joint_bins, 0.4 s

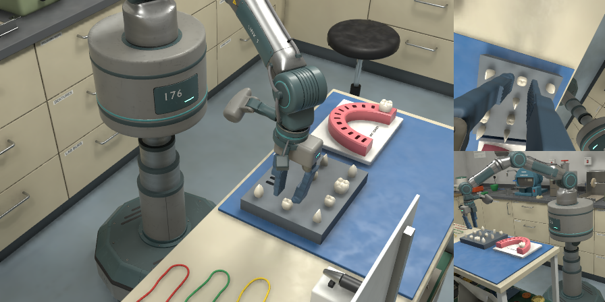R joints 6 59 59 -2 67 -117, 729 -82 969, -8 -3 -100, -93 -36 8, 29. Torso joints 255. Base. Camera 1409 -688 1767, -65 45 -61, 57 82 0

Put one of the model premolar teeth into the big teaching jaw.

128 133 128 128 123 128 83 128 128 128 128
